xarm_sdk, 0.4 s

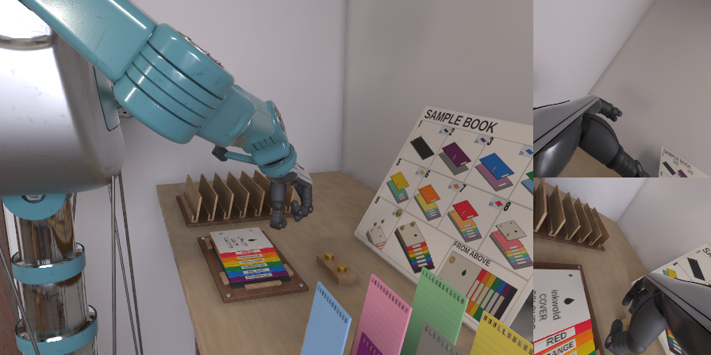R 429 -135 69, 0 -1 -100, 82 57 0, 18, tips 17 23 107, 17 68 108, 6 44 74. L 347 293 286, 54 -84 -6, -80 -49 -34, 96, tips 15 12 123, 21 -106 124, 4 -106 125. Base. Camera 151 -943 384, 27 93 -25, 96 -28 -1
right.set_servo_cartesian([429.0, -135.5, 68.8, -179.9, 0.4, 124.9])
right.set_gripper_position(157)
right.move_thumb(16.7, 23.2, 106.6)
right.move_index(17.1, 68.1, 107.7)
right.move_middle(5.9, 43.7, 74.5)
left.set_servo_cartesian([346.8, 292.9, 285.7, -100.1, -69.9, -137.7])
left.set_gripper_position(850)
left.move_thumb(15.1, 11.9, 123.1)
left.move_index(21.2, -105.6, 124.3)
left.move_middle(4.1, -106.1, 125.3)
base.move(0.0, 0.0, 0.0)

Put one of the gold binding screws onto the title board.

right.set_servo_cartesian([460.7, -160.6, 63.4, -179.6, 0.0, 137.4])
right.set_gripper_position(122)
right.move_thumb(16.8, 25.3, 106.3)
right.move_index(17.1, 66.7, 107.7)
right.move_middle(6.9, 43.6, 74.4)
left.set_servo_cartesian([346.8, 292.9, 285.6, -100.1, -69.9, -137.7])
base.move(-0.2, -0.1, 0.0)
